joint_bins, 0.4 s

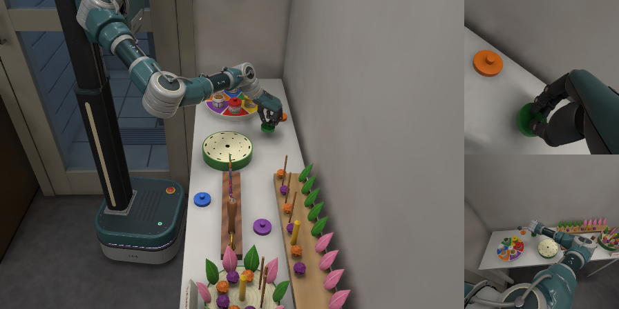R joints 60 41 -82 97 33 -59 61, 588 -97 59, 0 0 -100, 99 13 0, 7, tips 15 34 124, 24 55 126, 6 58 125, -10 40 59, -21 39 53. Torso joints 748. Base. Camera 560 -1229 841, -7 76 -64, 99 10 2

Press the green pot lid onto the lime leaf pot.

137 124 128 141 132 110 135 0 128 128 128 128 128 128 128 128 128 128 129 127 128 128 127 128 128 128 128
